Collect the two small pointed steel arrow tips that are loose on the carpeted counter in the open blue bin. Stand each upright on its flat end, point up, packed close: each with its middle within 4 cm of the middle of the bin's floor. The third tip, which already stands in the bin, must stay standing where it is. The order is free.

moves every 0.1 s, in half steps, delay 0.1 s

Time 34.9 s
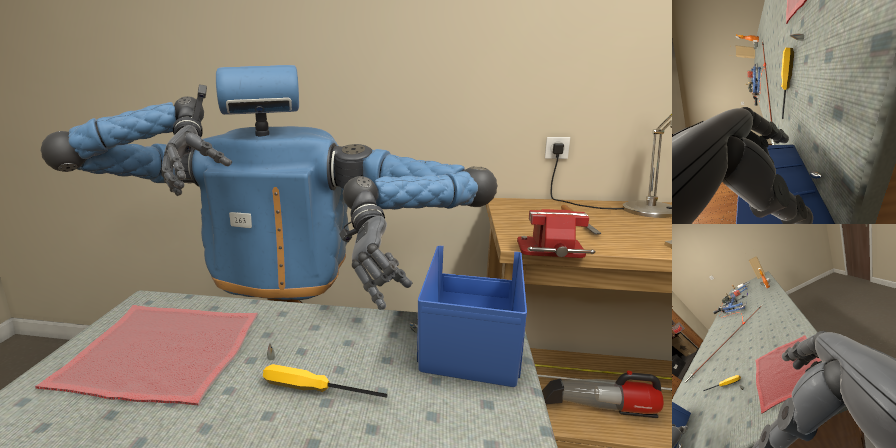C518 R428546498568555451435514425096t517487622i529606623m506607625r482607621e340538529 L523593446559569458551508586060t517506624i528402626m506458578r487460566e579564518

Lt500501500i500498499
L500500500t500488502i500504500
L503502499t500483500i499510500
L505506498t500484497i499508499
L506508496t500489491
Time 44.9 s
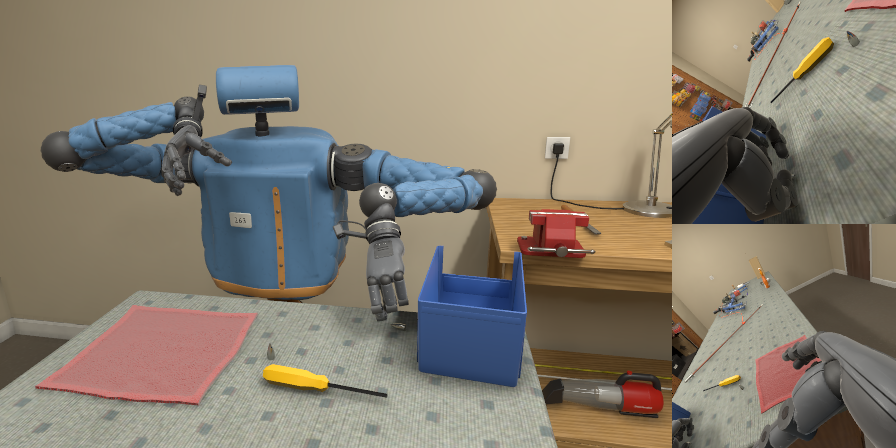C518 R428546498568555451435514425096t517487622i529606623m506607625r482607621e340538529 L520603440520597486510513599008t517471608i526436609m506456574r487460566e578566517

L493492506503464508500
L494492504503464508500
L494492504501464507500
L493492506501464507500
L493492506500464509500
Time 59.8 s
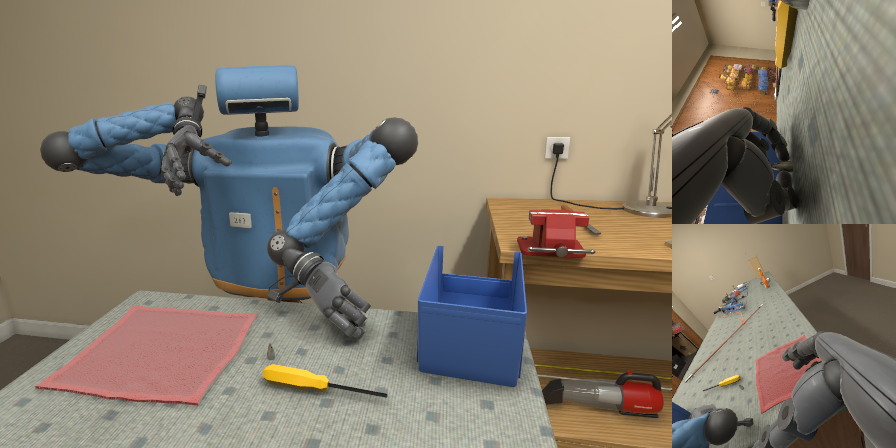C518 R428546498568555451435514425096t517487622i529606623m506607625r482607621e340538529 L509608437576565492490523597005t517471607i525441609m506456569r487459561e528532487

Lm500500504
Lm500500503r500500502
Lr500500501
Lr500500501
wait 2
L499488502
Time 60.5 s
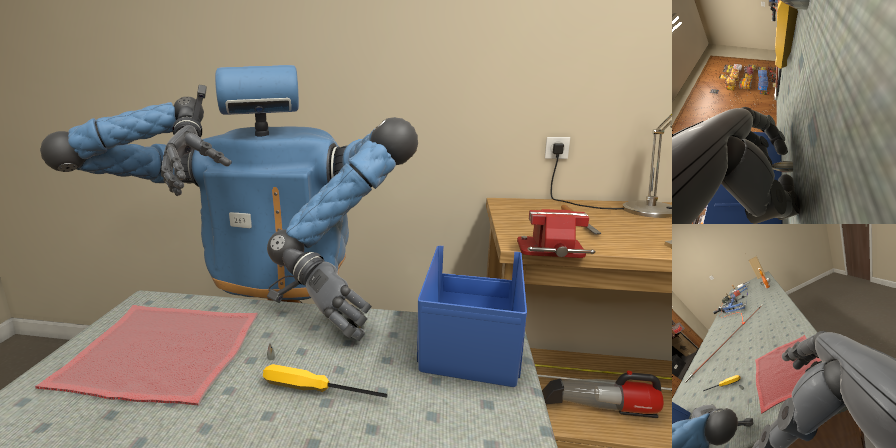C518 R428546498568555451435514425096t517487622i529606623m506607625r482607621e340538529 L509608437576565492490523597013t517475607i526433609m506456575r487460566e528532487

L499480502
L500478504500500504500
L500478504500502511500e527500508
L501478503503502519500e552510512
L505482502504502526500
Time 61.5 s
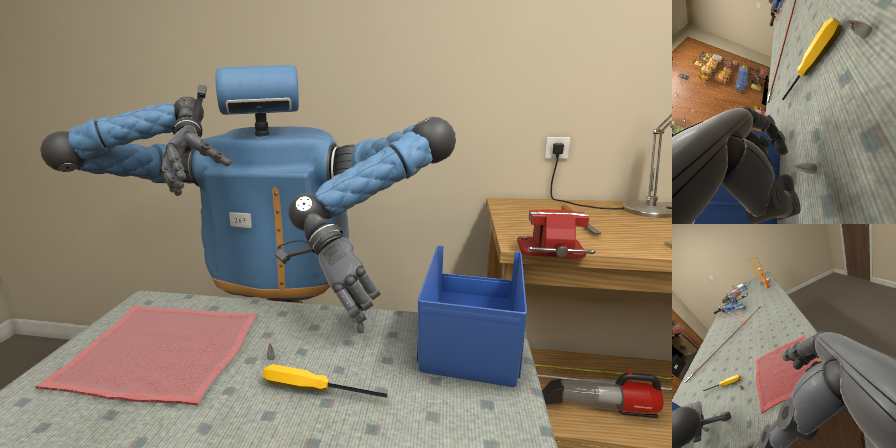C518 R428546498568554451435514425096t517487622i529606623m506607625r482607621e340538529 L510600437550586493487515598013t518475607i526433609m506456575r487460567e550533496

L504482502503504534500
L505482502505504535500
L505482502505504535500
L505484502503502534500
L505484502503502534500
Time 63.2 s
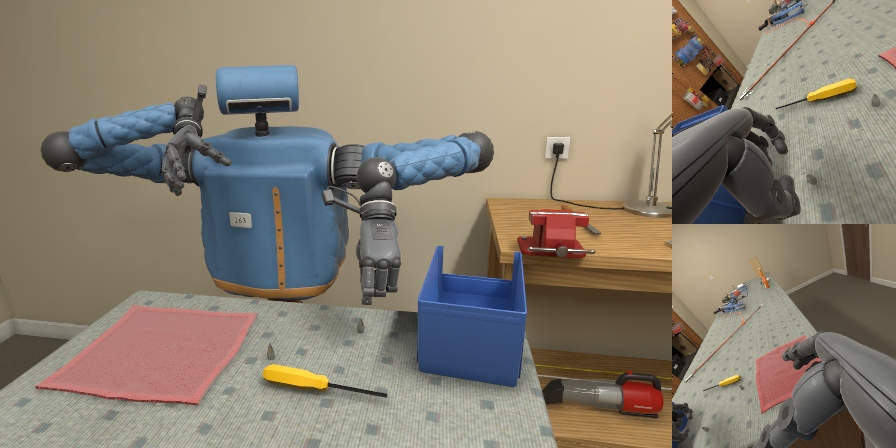C518 R428546498568555451435514425096t517487622i529606623m506607625r482607621e340538529 L511593437489599499488500599016t517476610i526430612m506456575r487460567e574543514

Lt500531507i502475505
hold
Lt501510498i501493498
hold
hold
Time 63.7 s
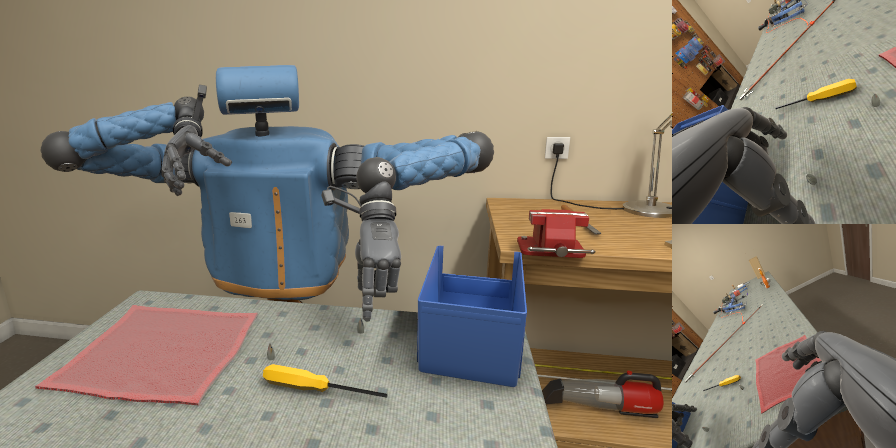C518 R428546498568555451435514425096t517487622i529606623m506607625r482607621e340538529 L511593437489599499488500599068t517511622i529397625m506456575r487460567e574543514

Lt500489501i499509501
Lt500483502i499516502
Lt500483501i499515501
Lt500487500i499512500
Lt500488500i499510500
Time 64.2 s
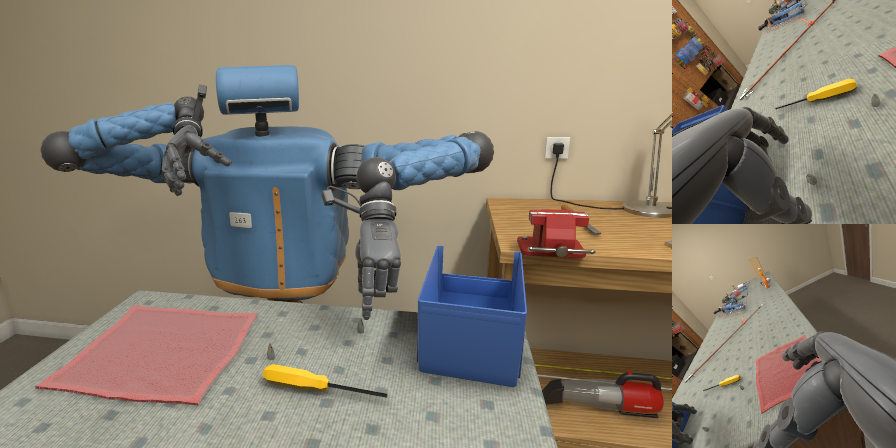C518 R428546498568555451435514425096t517487622i529606623m506607625r482607621e340538529 L511593437489599499488500599049t517498624i528409625m506456575r487460567e574543514

Lt500487500i499511500
Lt500494500i499511500
Lt500497500i500502500
Lt500503500i500502500
Lt500499500i500503500
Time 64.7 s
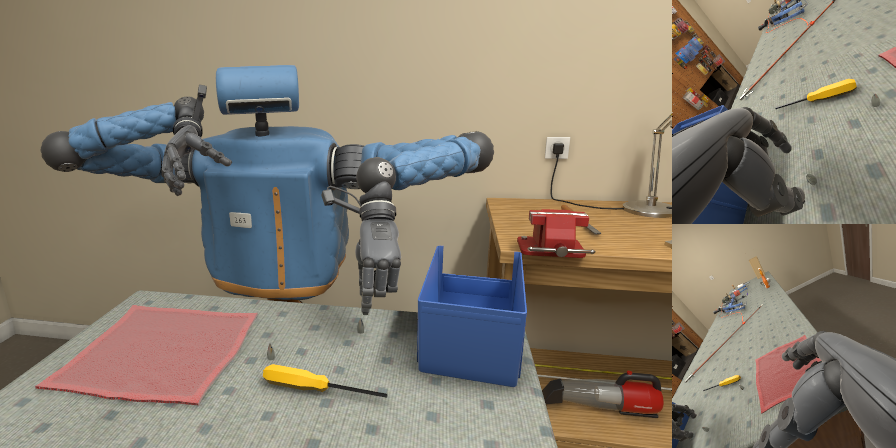C518 R428546498568555451435514425096t517487622i529606623m506607625r482607621e340538529 L511593437489599499488500599029t517485624i526423625m506456575r487460567e574543514

Lt500497500
Lt500496500
Lt500496500i500504499
Lt500498500i500500499
Li500499500
hold
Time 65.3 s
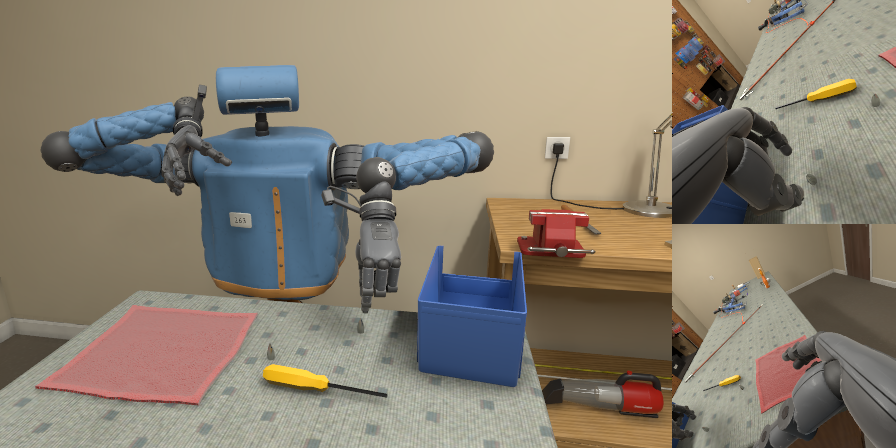C518 R428546498568555451435514425096t517487622i529606623m506607625r482607621e340538529 L511593437489599499488500599023t517481624i526428624m506456575r487460567e574543514

hold
L495508502t500495500i500505500
L492520503
L489530504i500505500
L490536502t500496500i500505500
L493538501t500496500i500505500
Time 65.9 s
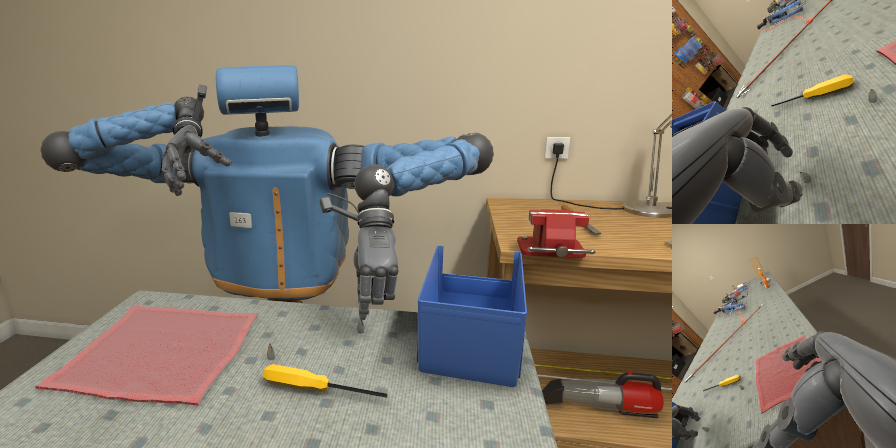C518 R428546498568555451435514425096t517487622i529606623m506607625r482607621e340538529 L509597437489599499488500599017t517477624i526431625m506456575r487460567e573544513

L495532502t500496500
L498522504t500497499i500504499e494502493
L499512502t499499500i500501500e495494496
L499502502t500498499i500503499e497498497
Lt500495499i500506499m500500498r500500498
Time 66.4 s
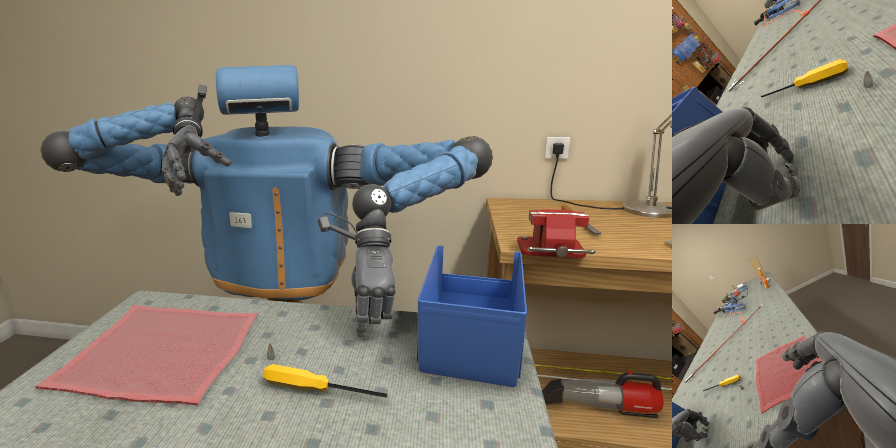C518 R428546498568555451435514425096t517487622i529606623m506607625r482607621e340538529 L509606437489599499488500599009t517472623i525437624m506456575r487460567e572546511

Lt500499500i500499500m500500501r500500501
Lm500500501r500500501
Lt500501501i500499501m500500501r500500501
L499498502t500497501i500503501
L500498500t500496500
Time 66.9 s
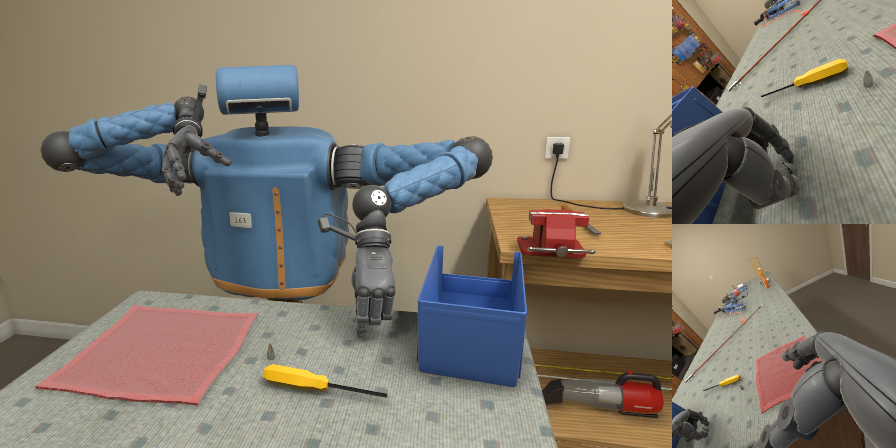C518 R428546498568555451435514425096t517487622i529606623m506607625r482607621e340538529 L508606437489599499488500599008t517471623i525437625m506456575r487460567e573546511

Lt500494500i500505500
Lt500494500i500506500
Li500506500
Lt500498499i500502499
Lt501495498i500506497m500500499r500500499
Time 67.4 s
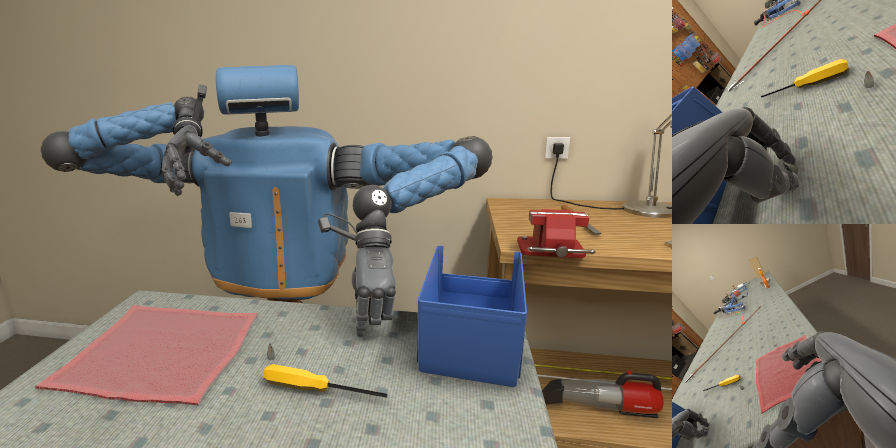C518 R428546498568555451435514425096t517487622i529606623m506607625r482607621e340538529 L509606437489599499488500599001t517466624i524442626m506456575r487460567e572546511

L498500504t501491497i499509496m500500497r500500497
Li499508497
Lm500500497r500500497
Lt501492498m500500497r500500497
Lm500500497r500500497
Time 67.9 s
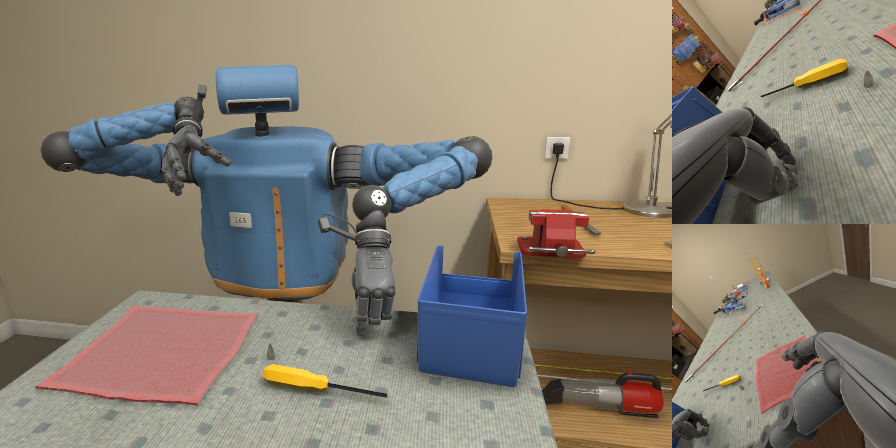C518 R428546498568555451435514425096t517487622i529606623m506607625r482607621e340538529 L508606437489599499488500599000t516466624i524444625m506456572r487460564e572546511

Lm500500497r500500497
L499496502
L499492502m500500497r500500497
L499488502
L499484502
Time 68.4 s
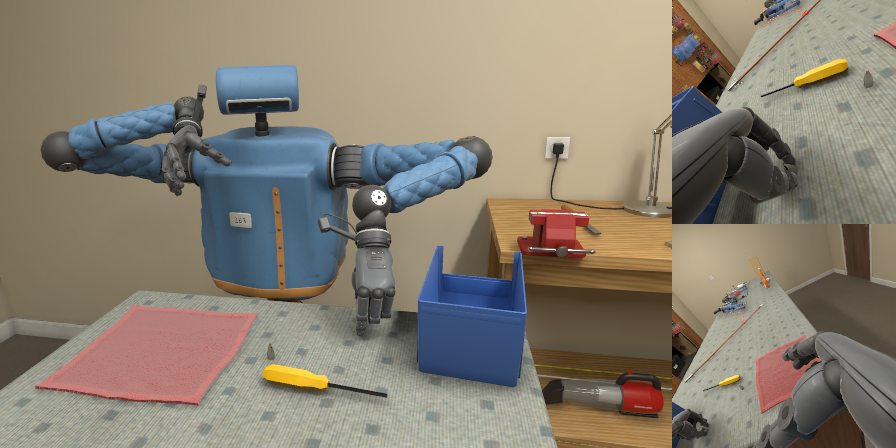C518 R428546498568555451435514425096t517487622i529606623m506607625r482607621e340538529 L508605437489599499488500599000t516466624i524444625m506456568r487460560e572546511

L499482502t502492498m500500497r500499498
L499484502
hold
L498494504m500499499r500498499
hold
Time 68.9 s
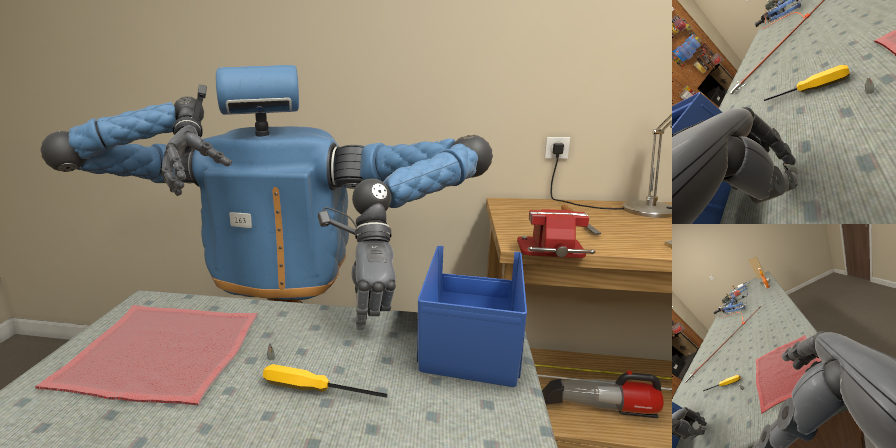C518 R428546498568555451435514425096t517487622i529606623m506607625r482607621e340538529 L509603437489599499488500599000t516466624i524444625m506456564r487459557e573545511

hold
L499484502
L499468502498500499500
L503446503492500499500
L507426503485500500500
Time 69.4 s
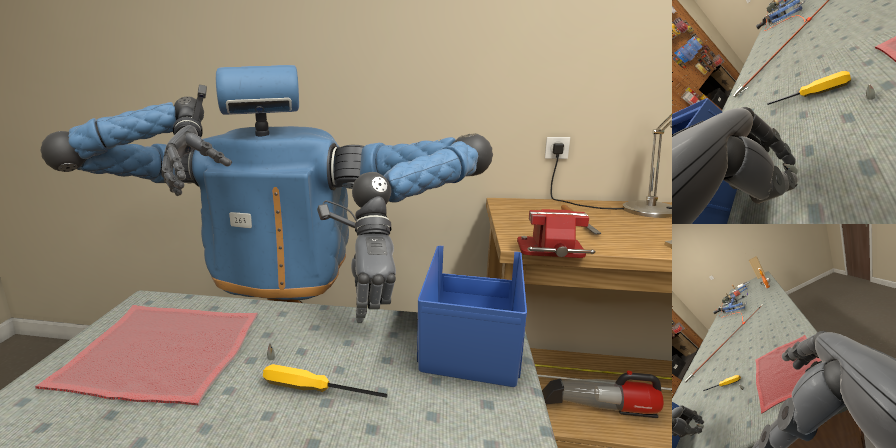C518 R428546498568555451435514425096t517487622i529606623m506607625r482607621e340538529 L509598437490599497488501599000t516466624i524444625m506455563r486457556e573544512

L515416505474500500500
L524414504466500498500
L539414500466500498500
L554420497469500495500
L571434492485500494500
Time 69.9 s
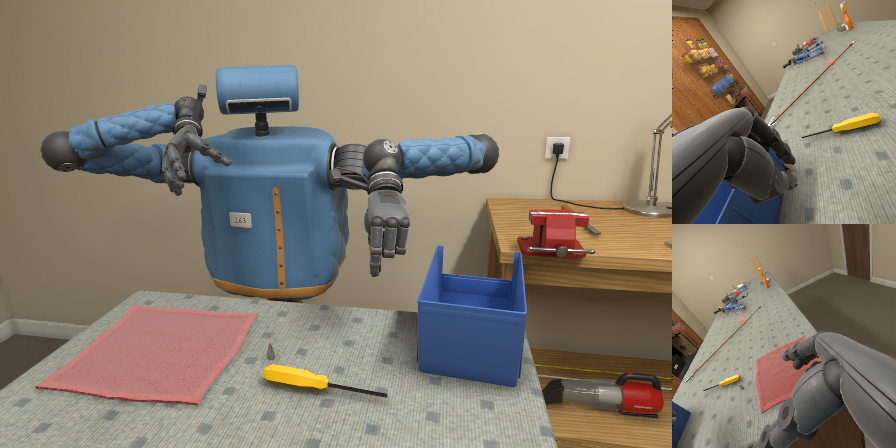C518 R428546498568555451435514425096t517487622i529606623m506607625r482607621e340538529 L517575436491595471488528595000t516466624i524444625m506455563r486457556e579546521

L585448485502500495500
L591468481519500497500e505496513
L589490482530500500500e496484498
L579520484535500504500
L565550485534500506500
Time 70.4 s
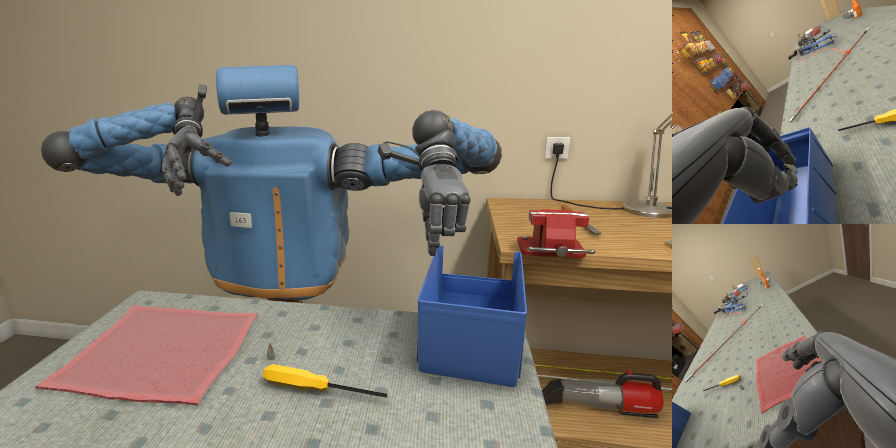C518 R428546498568555451435514425096t517487622i529606623m506607625r482607621e340538529 L540568431493598483489516598000t516466624i524444625m506455563r486457556e583547527

L543578491524500504500
L523594497513500501500
L511592500
L501582503
L498560504
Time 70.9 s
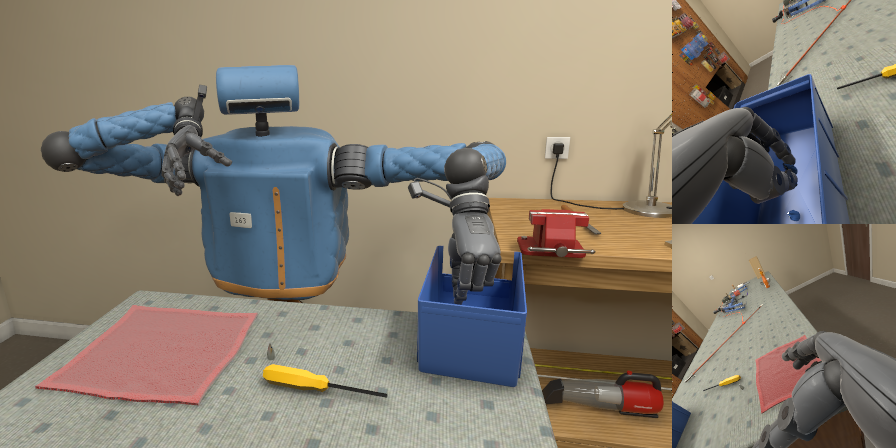C518 R428546498568555451435514425096t517487622i529606623m506607625r482607621e340538529 L549591429490599499489500599000t516466624i524444625m506455563r486457556e583551526

L497536503
L497516503
hold
hold
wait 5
L497504501
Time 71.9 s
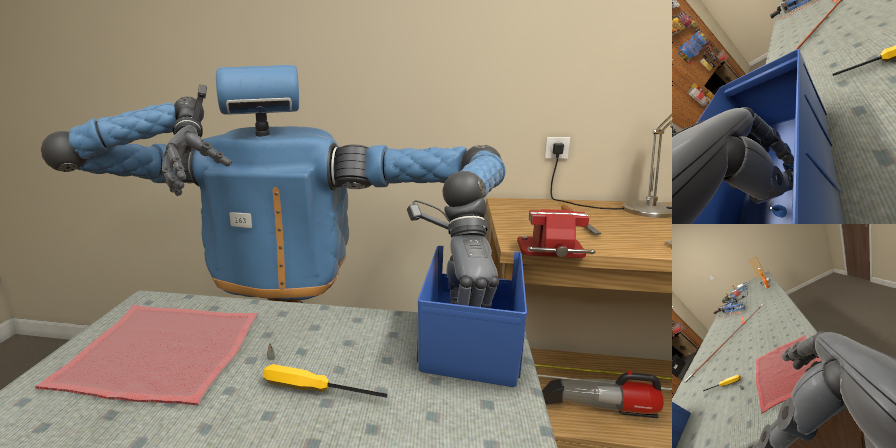C518 R428546498568555451435514425096t517487622i529606623m506607625r482607621e340538529 L549599429490599499489500599000t516466624i524444625m506455563r486457556e583553527

L497514501t503492498
L499520502
L499520502
L499514502
L498508504
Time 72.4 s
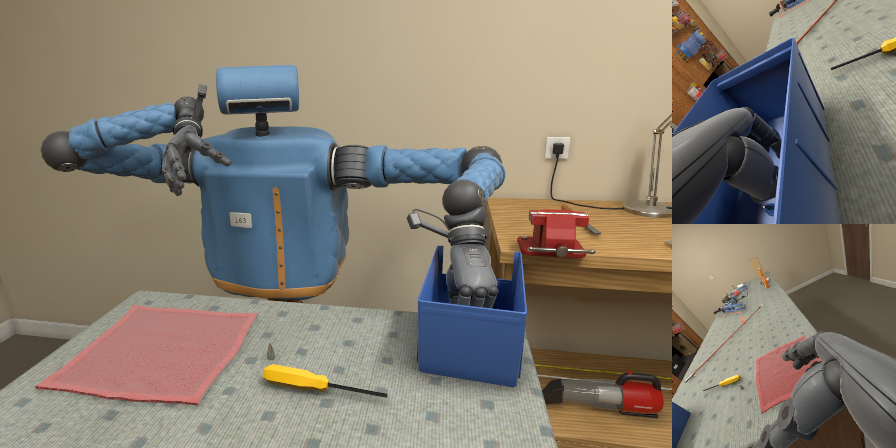C518 R428546498568555451435514425096t517487622i529606623m506607625r482607621e340538529 L549603429490599499489500599000t517466624i524444625m506455563r486457556e583554526

hold
hold
L497496501
hold
Lt501494498i500505498
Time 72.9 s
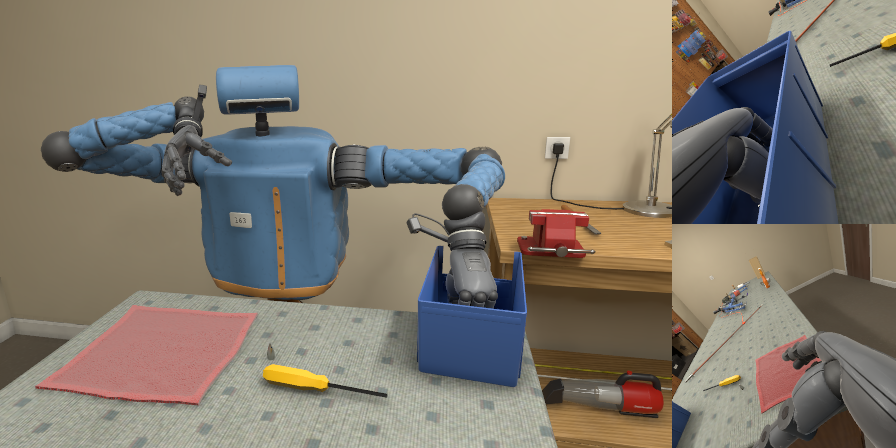C518 R428546498568555451435514425096t517487622i529606623m506607625r482607621e340538529 L549605429490599499489500599000t517466624i524444625m506455563r486457556e583554526

Lt500498499i500502499
Lt500501500i500499500
Lt500502500i500499500
Lt500502500i500498500
Lt500503500i500498500
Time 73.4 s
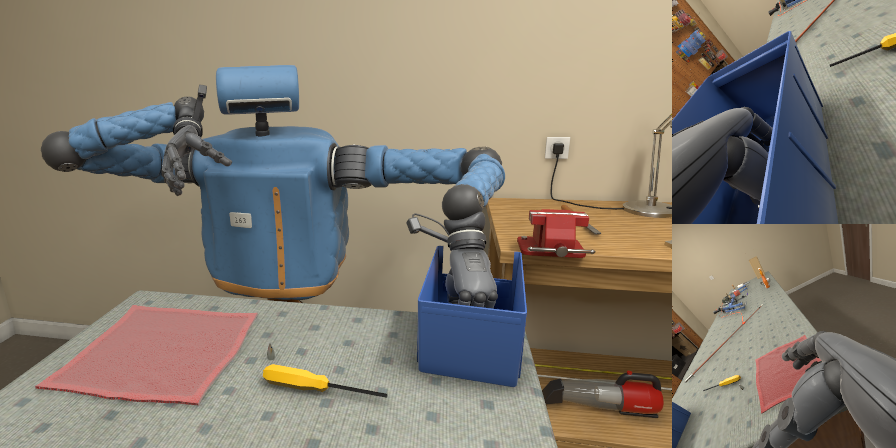C518 R428546498568555451435514425096t517487622i529606623m506607625r482607621e340538529 L549605429490599499489500599002t517467624i524442625m506455563r486457556e583554526

Lt500505500i500494500m500500502r500501502
Lt500510500i501489500m500501505r500501505
Lt500512500i501487500m500500506r500501505
Lt500509500i501490500m500500506r500501505
Lm500500506r500501505
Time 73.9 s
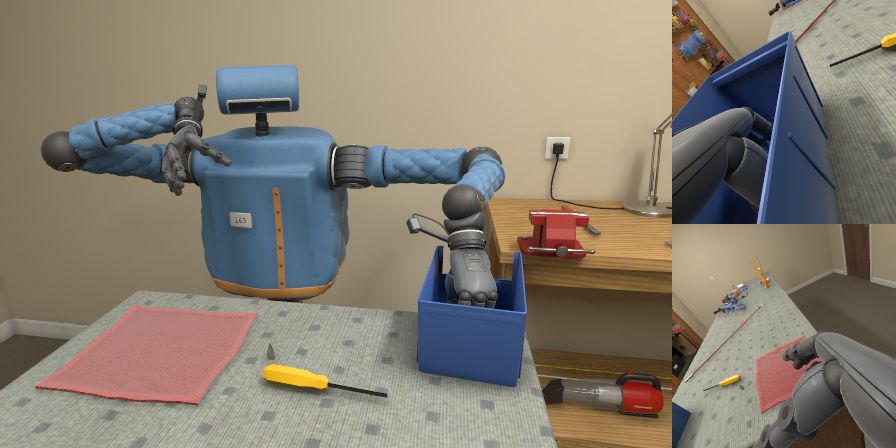C518 R428546498568555451435514425096t517487622i529606623m506607625r482607621e340538529 L549605429490599499489500599019t517478624i526430625m506455569r487458561e583554526

Lm500501505r500501505
Lr500501504
hold
Lm500500501
hold
L498494504
hold
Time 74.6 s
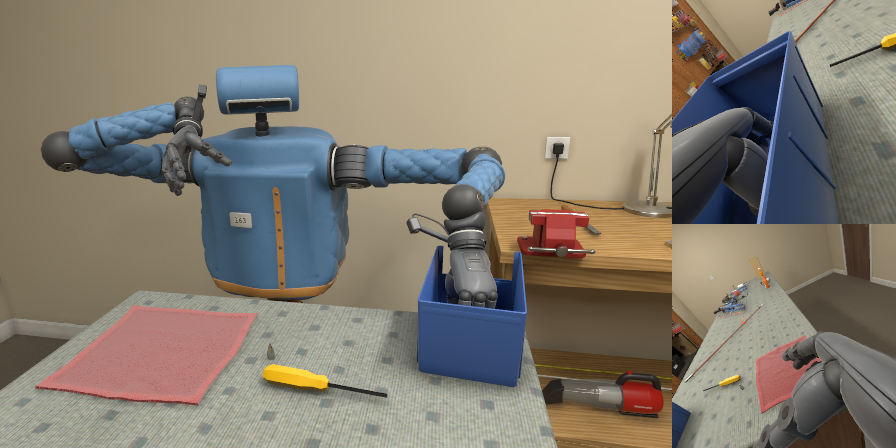C518 R428546498568555451435514425096t517487622i529606623m506607625r482607621e340538529 L549605429490599499489500599024t517481624i526426625m506456575r487460567e583554526

L499492502
L499484502
L498474504
L498458504
L498440504e495482496
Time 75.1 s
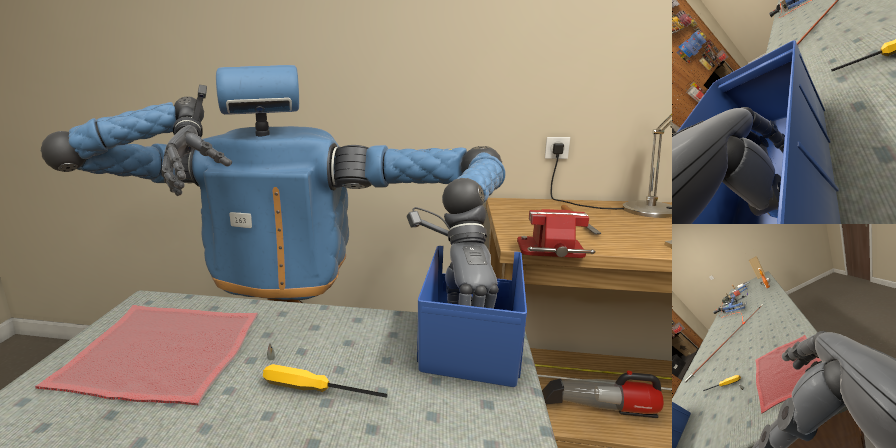C518 R428546498568555451435514425096t517487622i529606623m506607625r482607621e340538529 L549601429490599499489500599024t517481624i526426625m506456575r487460567e583554526

L497418501e493476495
L497402501e491468492
L492396503496494498500e489468486
L483394504491486496500
L468412503485480494500
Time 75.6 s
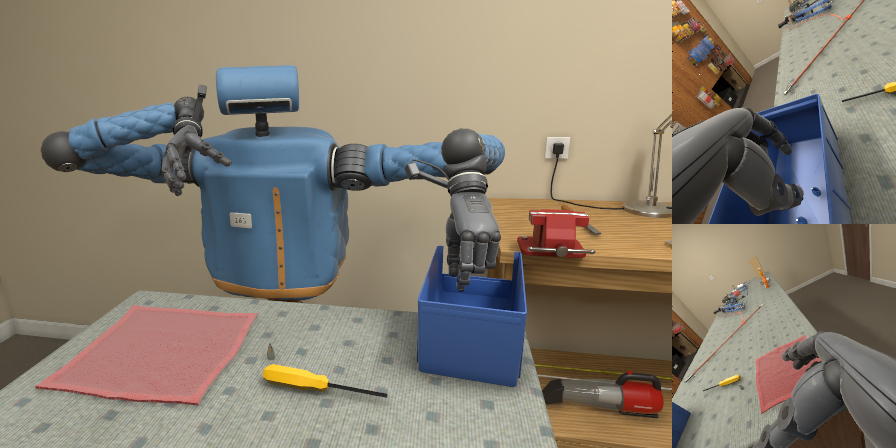C518 R428546498568555451435514425096t517487622i529606623m506607625r482607621e340538529 L548577429490599496485503599024t517481624i526426625m506456575r487460567e582548525

L453432503477478492500
L438458501474476495500
L430480500473476497500
L425500498476474500500
L420514498480472506500
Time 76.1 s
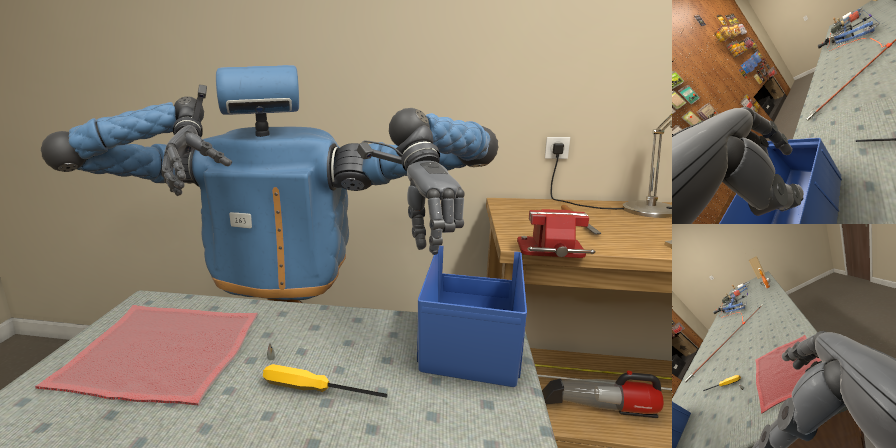C518 R428546498568555451435514425096t517487622i529606623m506607625r482607621e340538529 L533564428498596473465525590024t517481624i526426625m506456575r487460567e579542521

L417524496489470510500e450464445
L415528494497468512500
L415528494501466513500
L417528494503466514500
L417528494505466513500
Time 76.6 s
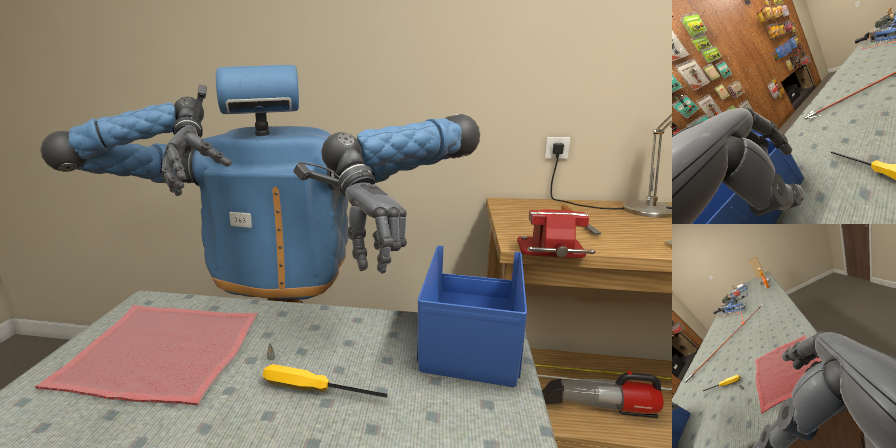C518 R428546498568555451435514425096t517487622i529606623m506607625r482607621e340538529 L510572426498594466437525573024t517481624i526426625m506456575r487460567e564533506

L417528494508468512500
L423528492513470510500
L432526492520472509500
L438524493526476505500
L440524493528478501500
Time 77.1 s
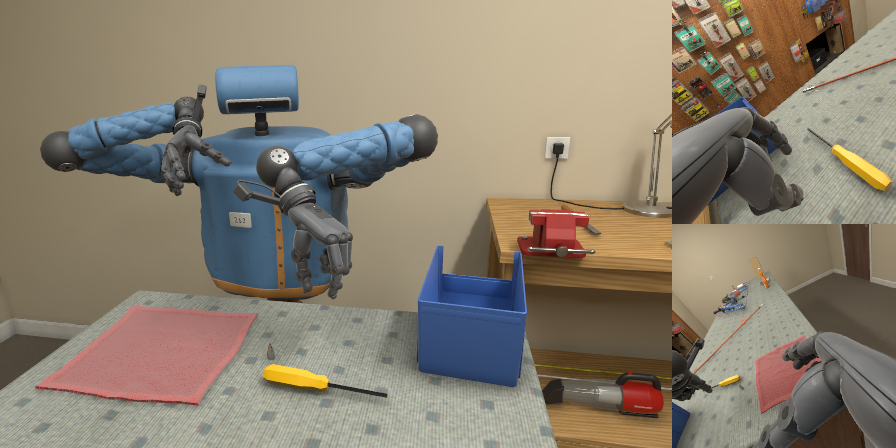C518 R428546498568555451435514425096t517487622i529606623m506607625r482607621e340538529 L490581423498598479416510554024t517481624i526426625m506456575r487460567e538531491

L440528493528480497500
L442532492528482497500
L446536494526482496500e382524486
L450538494520482494500e382530496
L467534496511486496500e416534498
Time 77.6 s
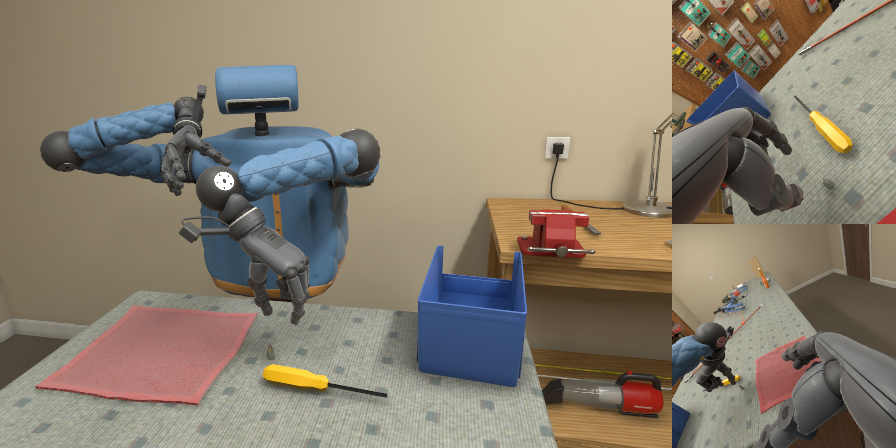C518 R428546498568555451435514425096t517487622i529606623m506607625r482607621e340538529 L474591422503600506407500538024t517481624i526426625m506456575r487460567e509536484

L485528500505492498500
L497512501500496500500
hold
hold
hold
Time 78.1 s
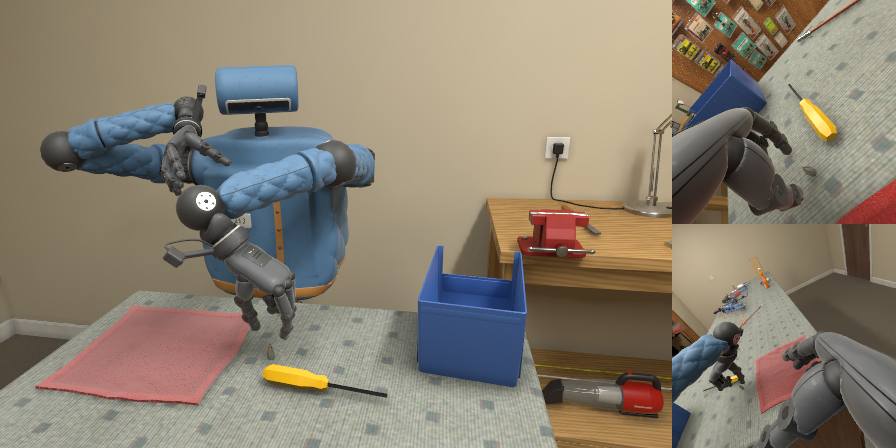C518 R428546498568554451435514425096t517487622i529606623m506607625r482607621e340538529 L470596422504599510405500533024t517481624i526426625m506456575r487460567e497542484

L501498503500500500500
L502502501t500495500i500505500
L503508499
L502518495t500495500i500505500
L502528495t500499500i500501500
L502530496t500496499i499504499m500500499r500500499
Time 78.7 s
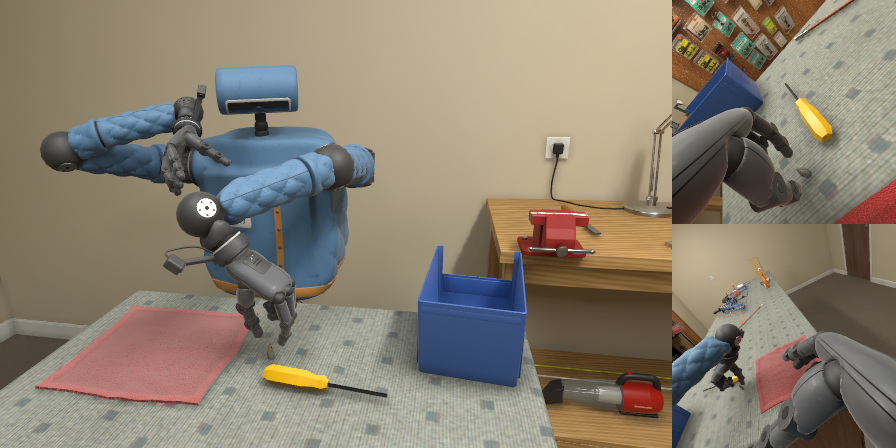C518 R428546498568554451435514425096t517487622i529606623m506607625r482607621e340538529 L470599420504599510405500533016t517477624i525431625m506456575r487460567e496543483

L503524499t500499500i500502500m500500501r500500501
L501518503t500498500i500502500m500500499r500500499
L503512503t500495499i499505499m500500498r500500498
L501504503t500499500i500501500m500500499r500500499
L501500503i500499500m500500501r500500501
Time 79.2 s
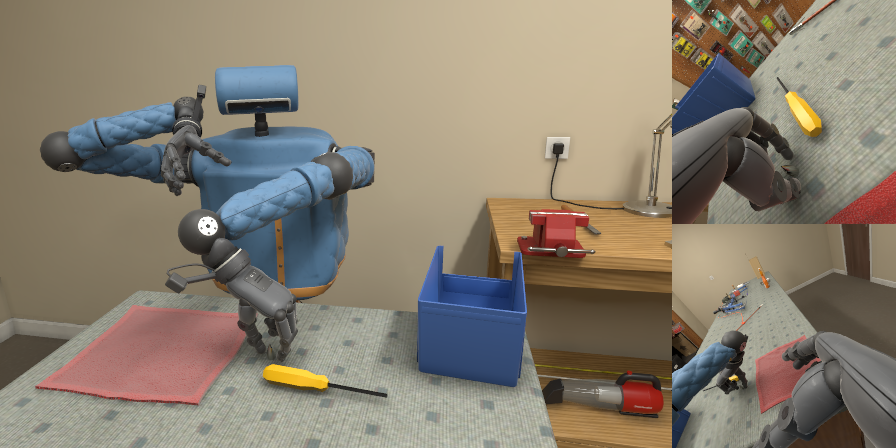C518 R428546498568554451435514425096t517487622i529606623m506607625r482607621e340538529 L470605419504599510405500533010t517473623i525436624m506456573r487460565e496547483

hold
hold
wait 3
L505498504
hold
L505498504
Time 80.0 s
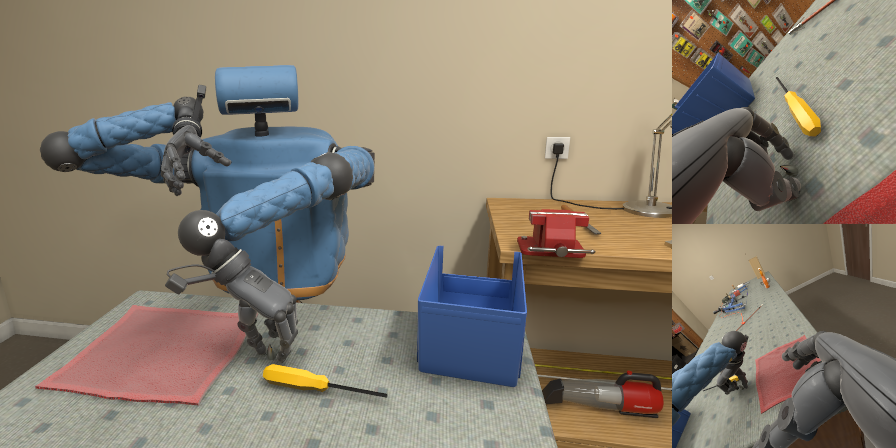C518 R428546498568554451435514425096t517487622i529606623m506607625r482607621e340538529 L470605419504599510405500533012t517474623i525434624m506456575r487460567e496547483

Li500499500
Li500499501
L500498504t500498500i500500501
Lt500496500i500503500
L498498504i500505500
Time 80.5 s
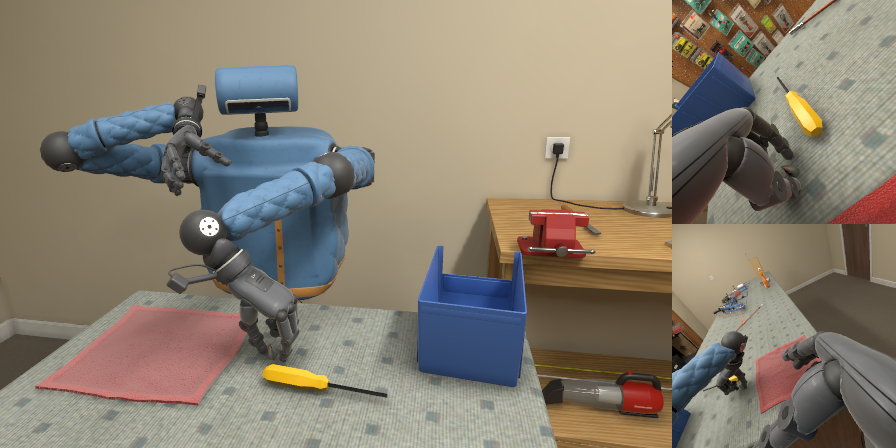C518 R428546498568554451435514425096t517487622i529606623m506607625r482607621e340538529 L470605420504599510405500533011t517473623i525434625m506456575r487460567e496547483

Lt500496500i500506500
Lt500497500
Lt500497500i500506500
Lt500497500i500506499
Lt500497500i500506499
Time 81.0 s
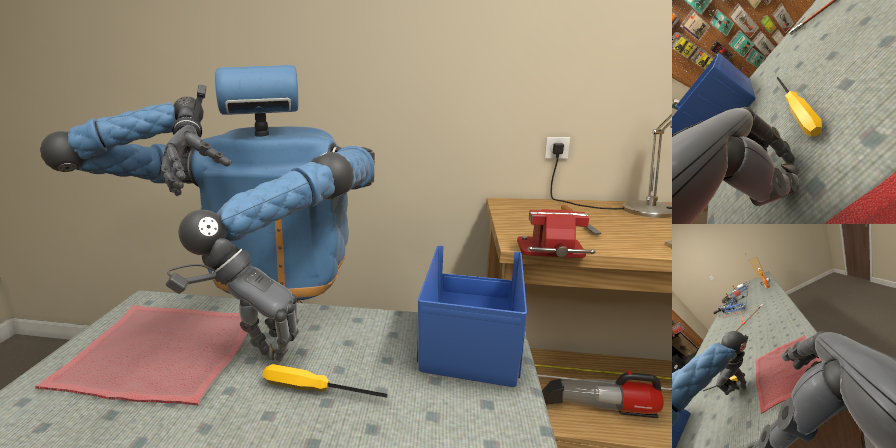C518 R428546498568554451435514425096t517487622i529606623m506607625r482607621e340538529 L470605420504599510405500533003t517468623i525441625m506456575r487460567e496547483

Lt500501500i500502499
Lt501497499i500505499m500500499r500500499
Lt501493498i499508497m500500497r500500497
Lt501492498
Lt501492498m500500497r500500497
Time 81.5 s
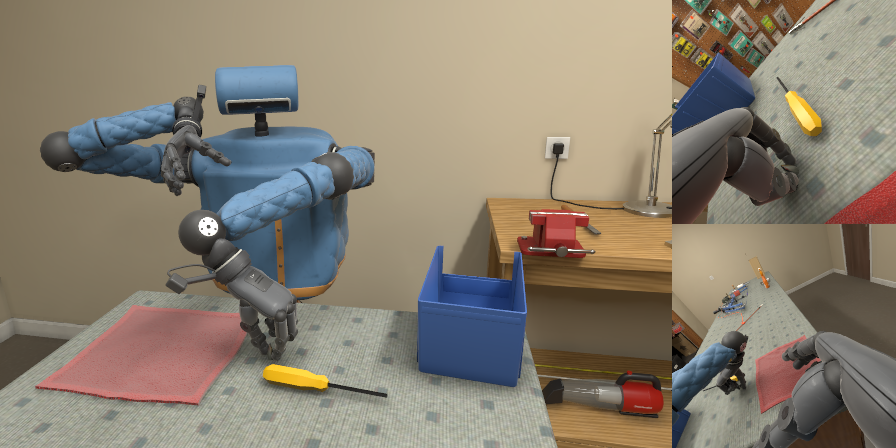C518 R428546498568554451435514425096t517487622i529606623m506607625r482607621e340538529 L470605420504599510405500533000t516467623i524444625m506456573r487460565e496547483

Lm500500497r500500497
Lm500500497r500500497
Lm500500497r500500497
L503494503
L503490503t503493498m500500497r500500497
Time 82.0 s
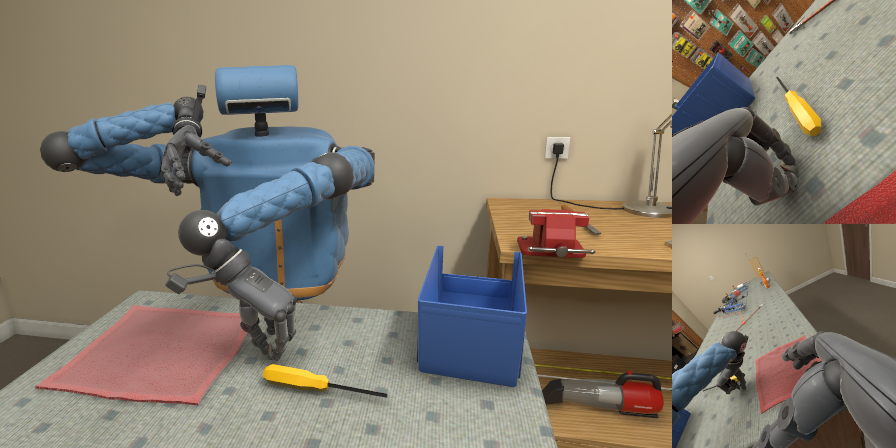C518 R428546498568554451435514425096t517487622i529606623m506607625r482607621e340538529 L470605420504599510405500533000t516466623i524444624m506456569r487460561e496547483

L500486504
L500484504
L500486504m500500497r500499499
L501488503
L501490503
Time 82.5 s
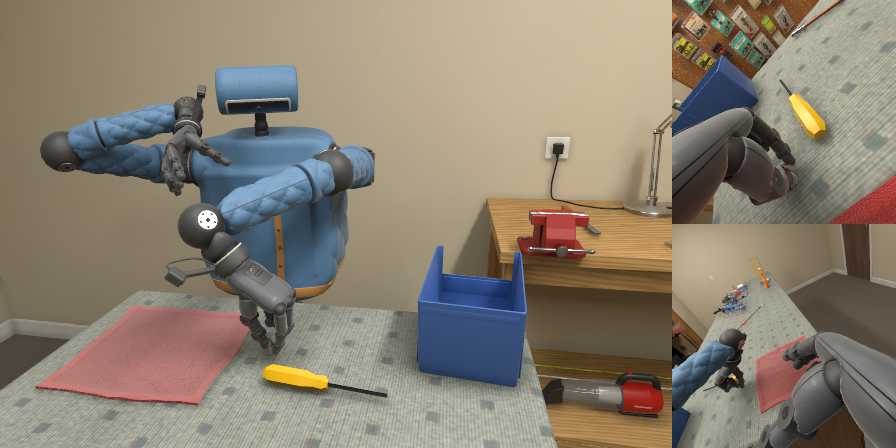C518 R428546498568554451435514425096t517487622i529606623m506607625r482607621e340538529 L470603420504599510405500533000t516466623i524444624m506456565r487459558e496546483

Lm500499499r500499499
hold
L503498503
L503496503
L503486503
L505472504498502499500
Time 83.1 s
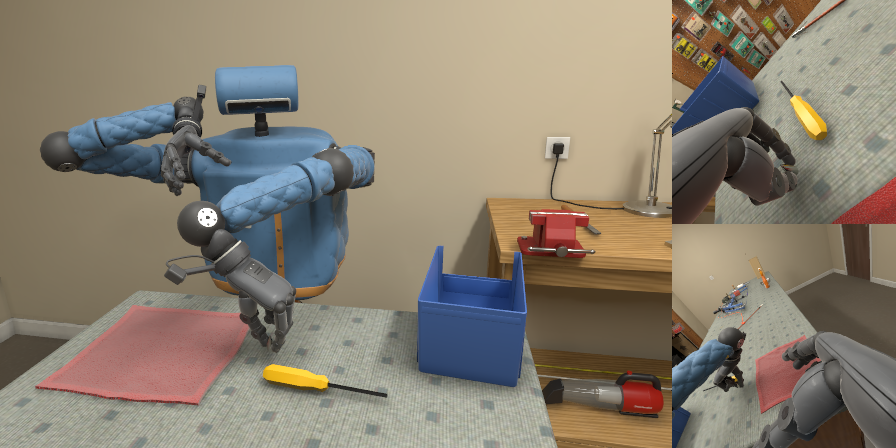C518 R428546498568554451435514425096t517487622i529606623m506607625r482607621e340538529 L470601420504599510405500533000t516466623i524444624m506455563r487458557e496545483

L516452507493508501500
L529436508488514503500
L544434508479518504500
L554440511472520503500
L560448513471520502500
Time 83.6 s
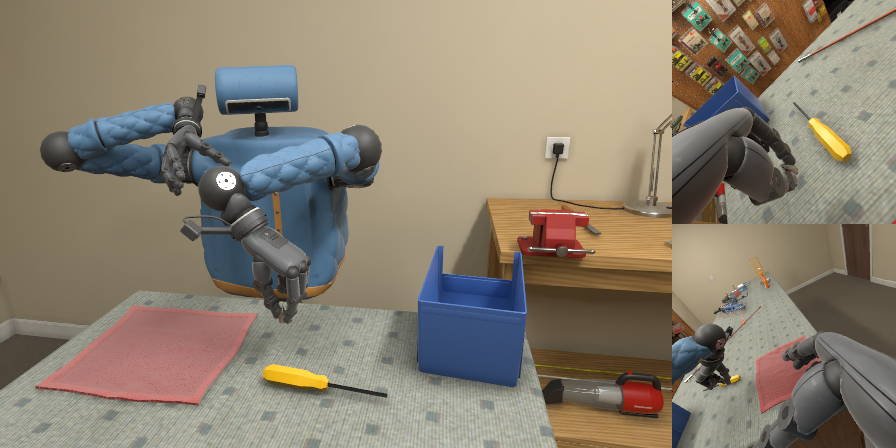C518 R428546498568554451435514425096t517487622i529606623m506607625r482607621e340538529 L478587420502600496410504543000t516466623i524444624m506455563r487458557e510535484

L562456514472520499500
L568462514475522493500
L577464514479526489500
L586464513489528486500
L592466514496530483500
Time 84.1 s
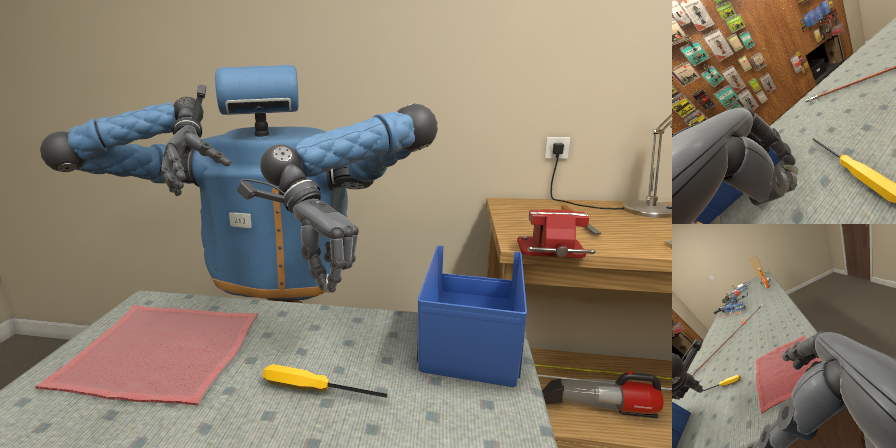C518 R428546498568554451435514425096t517487622i529606623m506607625r482607621e340538529 L497576422503596472422520560000t516466623i524444624m506455563r487458557e538526493

L593470512500530480500e586502553
L593474512501530478500e583510556
L594474510502530479500
L594474510507530484500e578540556
L587476510515528487500e562542547
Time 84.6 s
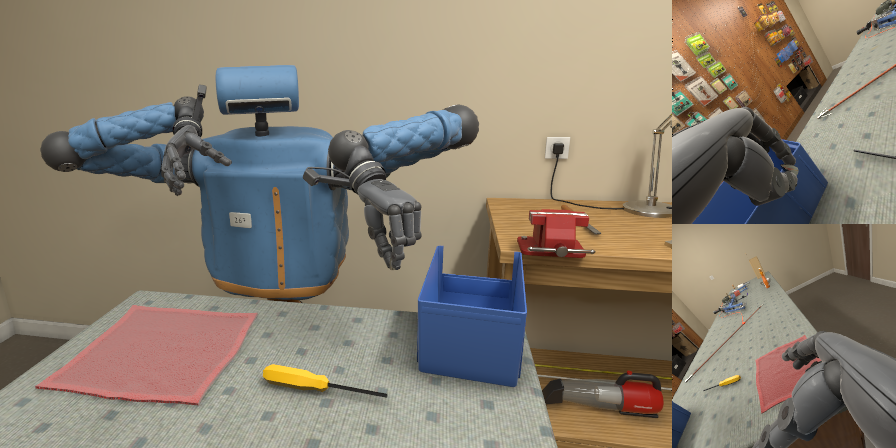C518 R428546498568554451435514425096t517487622i529606623m506607625r482607621e340538529 L524569425512595471448531579000t516466623i524444624m506455563r487458557e563529508

L582482507522526490500e542528538
L574492506527522494500
L569506506529520498500
L566526505530520500500
L559548504527520503500t504493498r500499500
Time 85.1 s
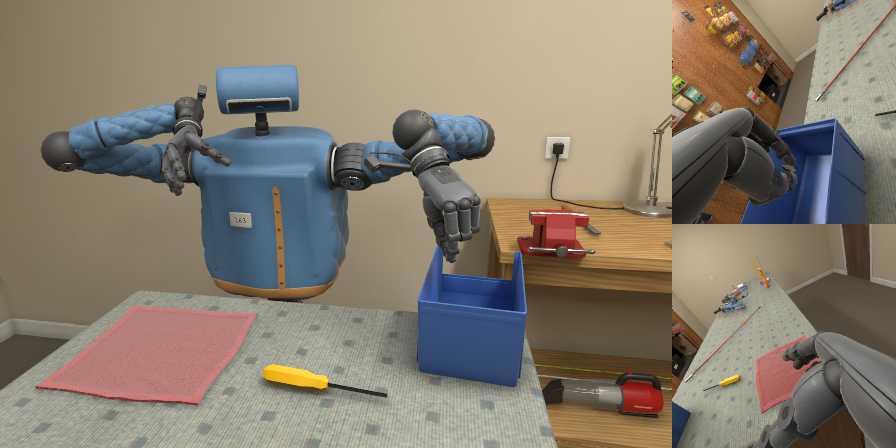C518 R428546498568555451435514425096t517487622i529606623m506607625r482607621e340538529 L545568427513599490469513594000t516466623i524444624m506455563r487458557e576537519

L544574504518518504500
L524590504510512502500
L509592504504506500500
L500580504
L498558504
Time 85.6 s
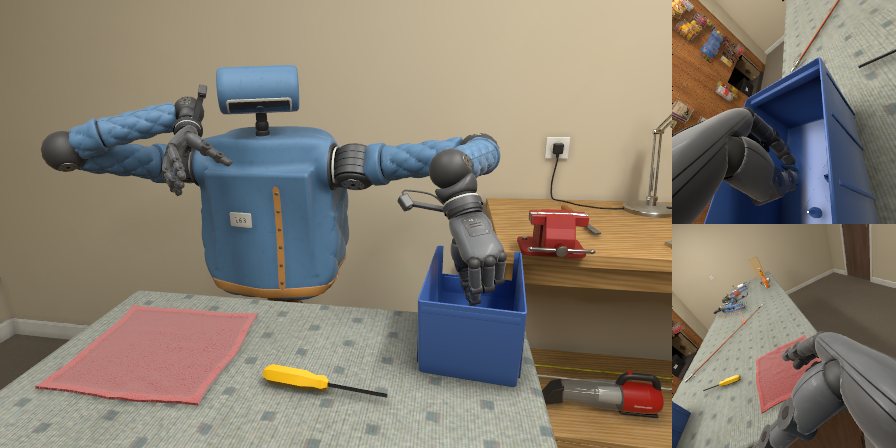C518 R428546498568555451435514425096t517487622i529606623m506607625r482607621e340538529 L554591427510599502480500598000t517466623i524444625m506455563r486457557e579546521

L498536504
L498516504
hold
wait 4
L495494502
hold
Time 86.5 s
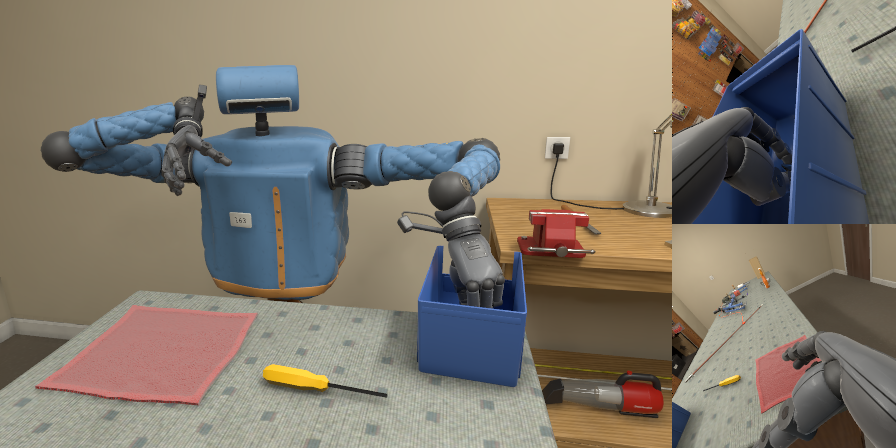C518 R428546498568555451435514425096t517487622i529606623m506607625r482607621e340538529 L554599427510599502480500598000t517466623i524444625m506455563r486457557e580548521

hold
hold
L497506501
L497514503
L498520504t501493498
